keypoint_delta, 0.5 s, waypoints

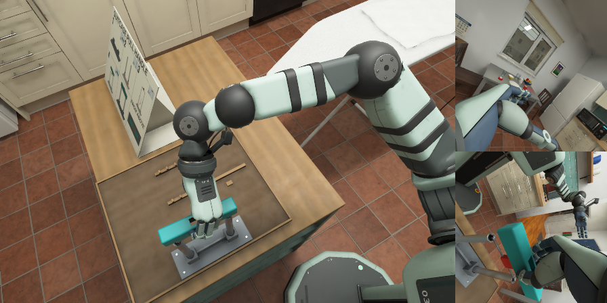R -79 519 140, -37 91 -20, 47 -1 -88, 24, tips 13 21 104, 18 57 105, 3 58 105, -10 57 102. L -15 372 -200, -52 4 85, 85 0 52, 81, tips 13 10 103, 18 -89 104, 3 -89 105, -11 -90 102. Base. Camera 794, -4 87 49, 100 5 0

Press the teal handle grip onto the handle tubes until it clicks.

R499520502511501481500501509t499517495i499489498m500495499r500497499 L500500500500500500500500500 B500500500
